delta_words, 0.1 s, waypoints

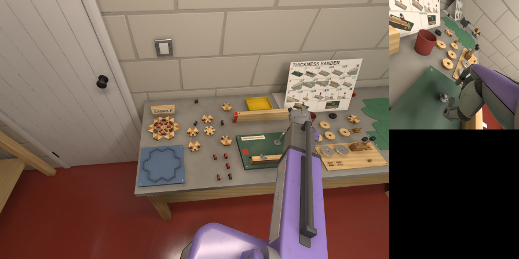R 549 767 516, 0 100 1, 100 0 3, 16, tips 17 23 104, 17 72 105, 6 36 87, -9 32 78, -19 32 70. Base. Camera 831, 0 80 60, 100 0 0

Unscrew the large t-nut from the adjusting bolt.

R left 4 down 5 away 2 tipnear 1 cw 32 open 1t500499500i500500500m500499499r500499499l501501500 B500500500
